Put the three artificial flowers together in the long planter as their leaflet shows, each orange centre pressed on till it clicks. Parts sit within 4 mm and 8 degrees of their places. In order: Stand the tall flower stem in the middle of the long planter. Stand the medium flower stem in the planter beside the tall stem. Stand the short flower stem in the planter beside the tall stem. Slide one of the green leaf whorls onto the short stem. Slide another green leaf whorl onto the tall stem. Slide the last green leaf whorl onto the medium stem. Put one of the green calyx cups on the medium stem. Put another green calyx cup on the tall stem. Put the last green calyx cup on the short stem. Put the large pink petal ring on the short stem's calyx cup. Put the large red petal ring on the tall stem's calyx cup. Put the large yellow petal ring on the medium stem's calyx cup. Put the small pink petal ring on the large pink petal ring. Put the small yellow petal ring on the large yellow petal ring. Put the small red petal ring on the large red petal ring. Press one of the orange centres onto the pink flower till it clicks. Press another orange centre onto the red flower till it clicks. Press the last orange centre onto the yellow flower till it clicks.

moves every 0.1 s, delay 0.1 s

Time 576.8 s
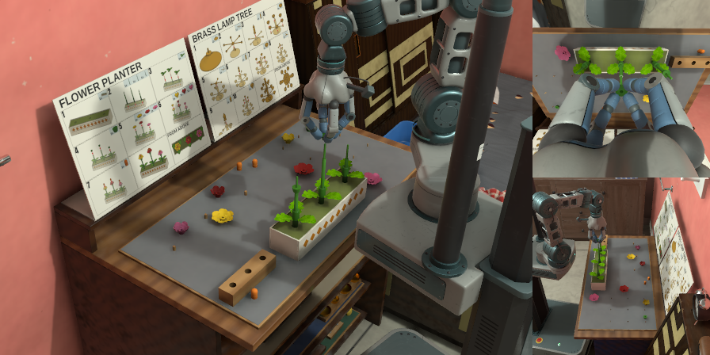C534 R536706594500600500401500484015t500483657i518500656m500517657r483500657e606624602

R500506501
R500506501
R500505500
R500505500
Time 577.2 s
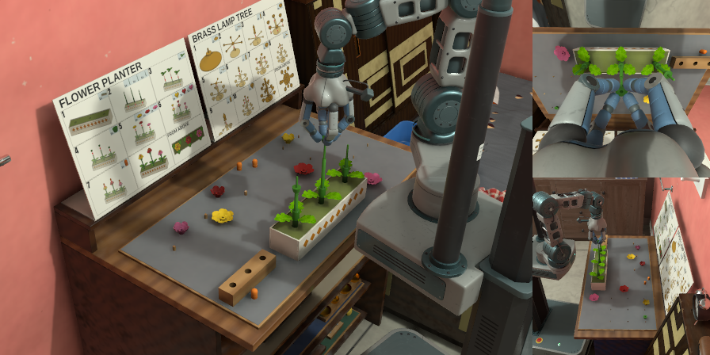C534 R536708594500600500401500484015t500483657i518500656m500517657r483500657e605624602

R500505500
R500503500
R500501500
hold
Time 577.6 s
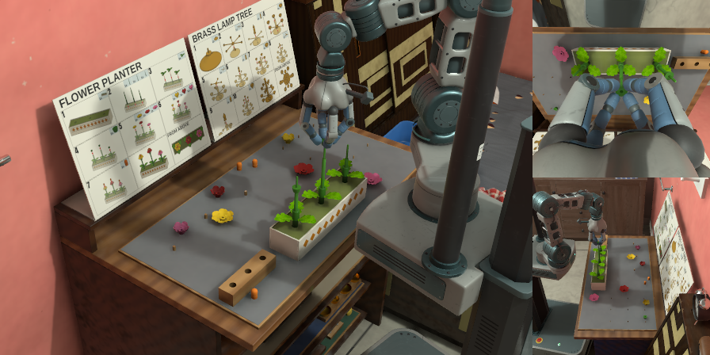C534 R536710594500600500401500484015t500483657i518500656m500517657r483500657e605624602

hold
R500506500
R500512500
R500515500
R500514500
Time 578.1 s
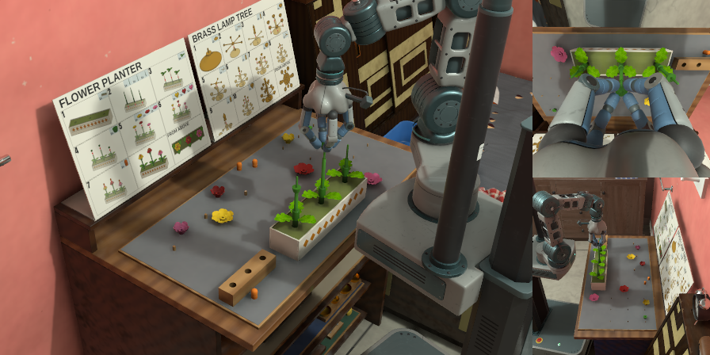C534 R536713594500600500401500484015t500483657i518500656m500517657r483500657e604624602

R500514500
R500513500
R500508500
hold
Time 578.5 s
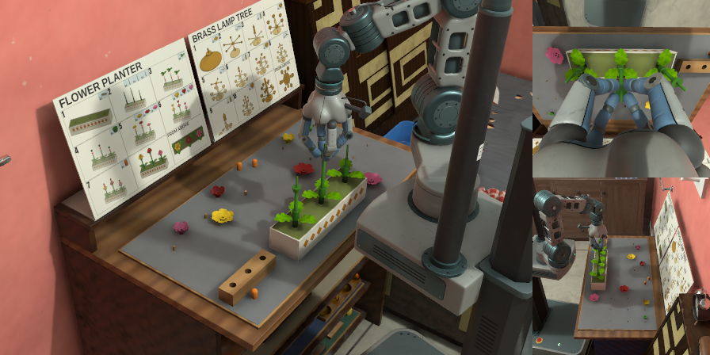C534 R536719594500600500401500484015t500483657i518500656m500517657r483500657e601624602

R500500500
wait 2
R500499500t500501500m500499500
Rt500499500i501500500m500501500r499500500
R500498500t500496500i504500500m500504500r496500500
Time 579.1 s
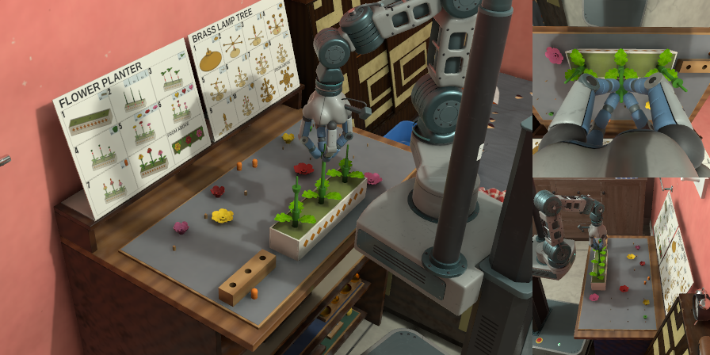C534 R536719594500600500401500484016t500483657i518500656m500518657r483500657e601624602

R500496500t500494500i506500500m500506500r494500500
R500489500t500494500i504500500m500506500
R500481500i503500501r496500501
R500473501
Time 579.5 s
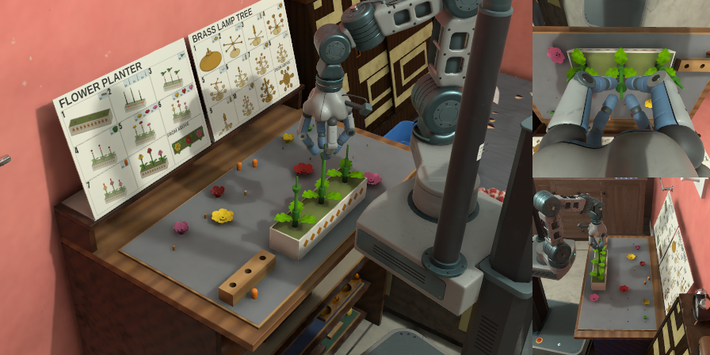C534 R536716594500600500401500484027t500477657i523500657m500523657r478500657e602624602

R500471505
R500480514500501499500r499500500
R499492525
R499503537500502500500
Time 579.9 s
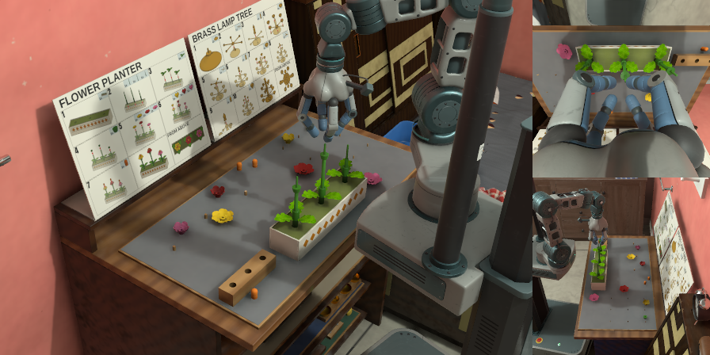C534 R536706599500600500401500485030t500476657i524500657m500524657r476500657e606624602

R499510546500502500500
R499516550501502500500
R499521551501502500500
R499522551501502500500
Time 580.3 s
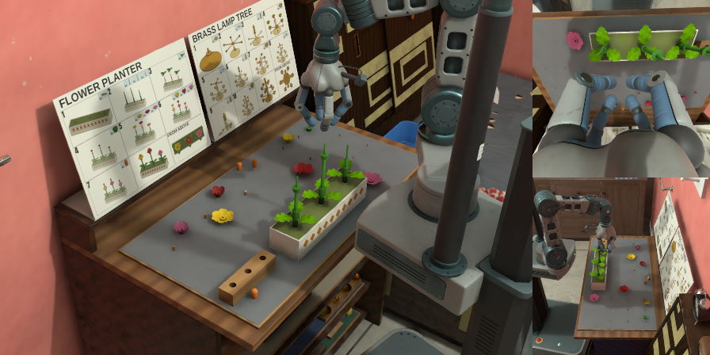C534 R535711618500600499401500487030t500476657i524500657m500524657r476500657e603624602

R499522551501503500500
R499522550501503501500
R499522550501502501500e483510522
R499522550501502501500
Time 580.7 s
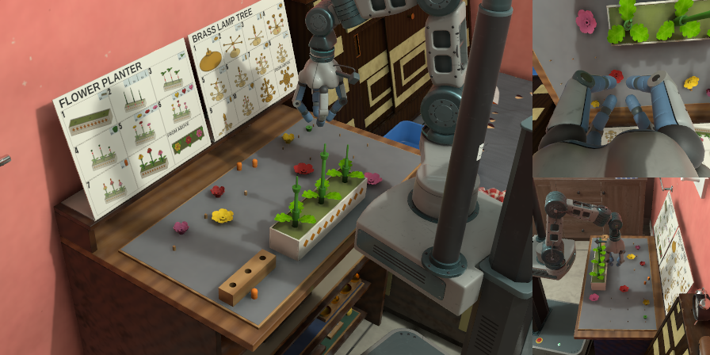C534 R535721642500600499400500491030t500476657i524500657m500524657r476500657e592627610

R500523550501502500500
R498523550501502500500
R498524550501502501500
R499525549501502501500
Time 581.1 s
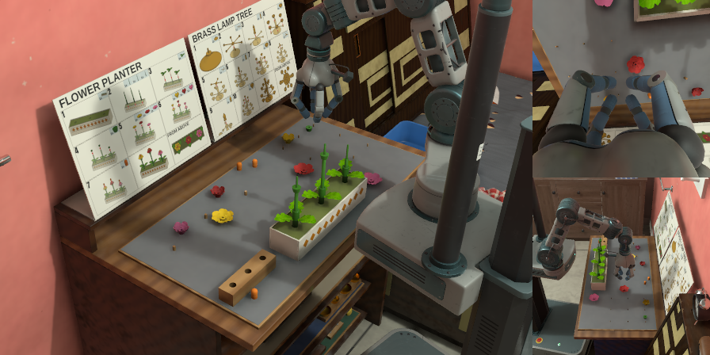C534 R535731664500600499400500494030t500476657i524500657m500524657r476500657e584633623

R499525548502502500500
R498526548502503500500
R498526548
R499527549501502501500
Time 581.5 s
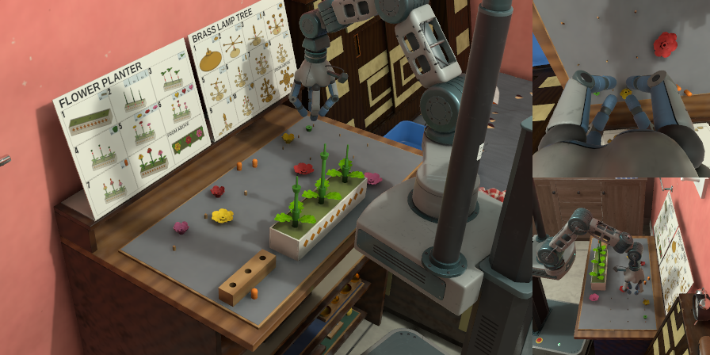C534 R535740682501600499400501497030t500476657i524500657m500524657r476500657e578640633

R498528548501502501500
R498527546501502500500
R498526542501502500500
R498523531
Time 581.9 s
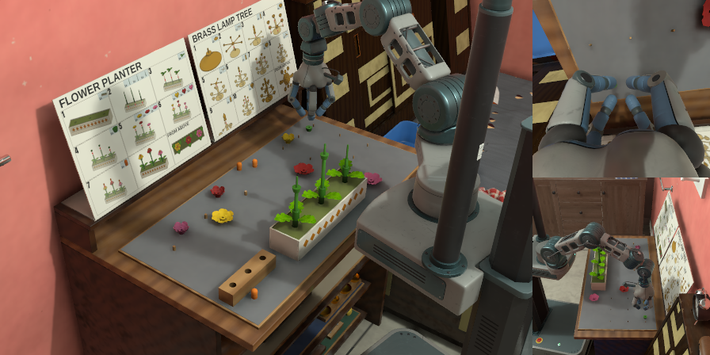C534 R535752702500600499400500500030t500476657i524500657m500524657r476500657e572654647

R499519520501501500500
R499510509
hold
R499500500
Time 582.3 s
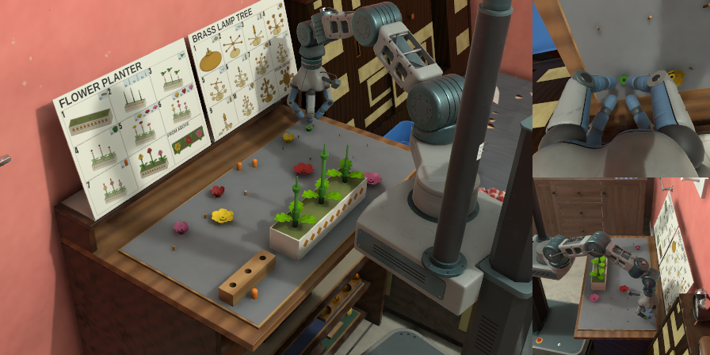C534 R535758709501600499400501501030t500476657i524500657m500524657r476500657e569664653

hold
hold
hold
R500501498501496500500
R500503496501491500500
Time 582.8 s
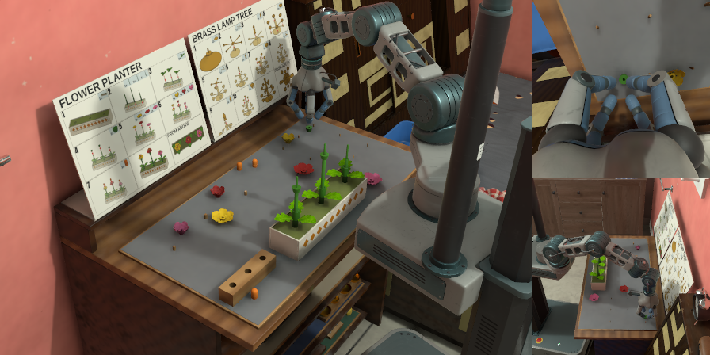C534 R534758709500600500400500501030t500476657i524500657m500524657r476500657e569663653

R501503494500488500500
R501504494500489500500
R500509497500493500500
R500514499e501510502
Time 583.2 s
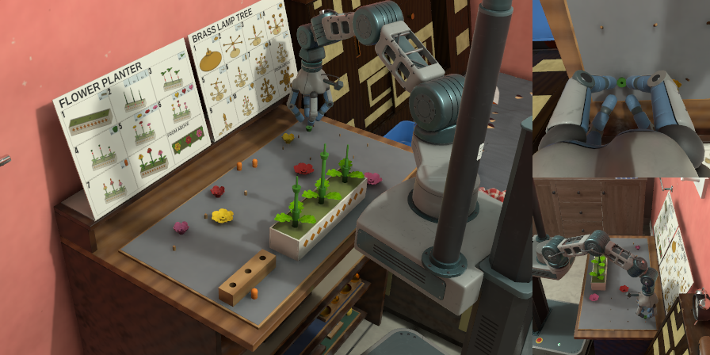C534 R535759707500600500401500486030t500476657i524500657m500524657r476500657e570663652

R499516500
R501515500
R500509500
hold
